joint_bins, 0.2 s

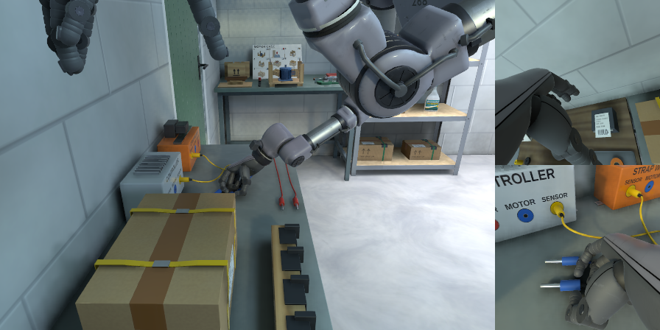R joints -25 17 91 -16 -30 102, 353 -404 3, 45 34 -82, 42 -90 -14, 10, tips 15 29 109, 22 64 110, 5 44 75, -11 40 66, -27 37 60. L joints 51 -20 97 -21 -110 -3, 603 156 474, 0 0 -100, -100 0 0, 96, tips 15 12 123, 26 -105 124, 5 -106 125, -16 -106 122, -40 -102 103. Torso joints 583. Base. Camera 640 465 498, -34 -85 -40, -93 38 -2

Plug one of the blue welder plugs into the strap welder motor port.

130 126 123 126 131 128 27 128 128 128 128 128 128 128 128 128 128 128 128 128 128 128 128 128 128 128 128 128 255 128 128 128 128 128 128 128 128 128 128 128 128 128 128 128 128 128 128 128
